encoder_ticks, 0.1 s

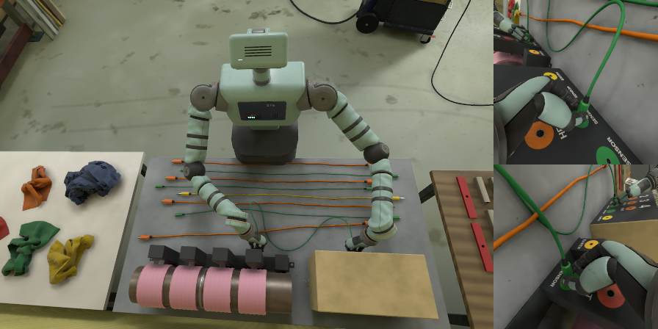R joints 56 21 -43 75 68 -71 -29, 587 -18 911, 49 -17 -86, 8 98 -15, 2, tips 16 30 104, 15 50 106, 5 38 53. L joints 44 53 -27 68 104 -81 -69, 580 372 910, 41 24 -88, -5 97 24, 1, tips 15 -31 103, 13 -51 106, 5 -38 53. Torso joints 293. Base. Camera 763 62 2059, -44 -11 -89, -6 99 -9
2689,2288,1554,2901,2825,1245,1712,2,16,30,104,15,50,106,5,38,53,2543,2648,1746,2822,3233,1127,1264,1,15,-31,103,13,-51,106,5,-38,53,293,0,0,2048

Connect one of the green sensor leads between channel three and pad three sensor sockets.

2722,2269,1532,2858,2812,1208,1722,0,15,51,94,17,27,95,5,38,53,2560,2644,1714,2837,3164,1136,1300,0,14,-52,94,18,-25,95,5,-38,53,293,0,0,2048
